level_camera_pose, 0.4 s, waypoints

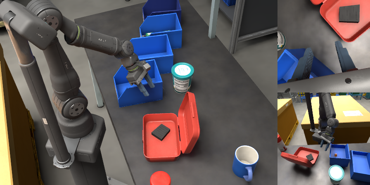R -21 1160 1115, 45 87 -23, -46 0 -89, 47. Camera 1311, -4 73 69, 100 6 0
R495790529545587477454500411047

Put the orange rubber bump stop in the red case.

R483786549548586482466500406047
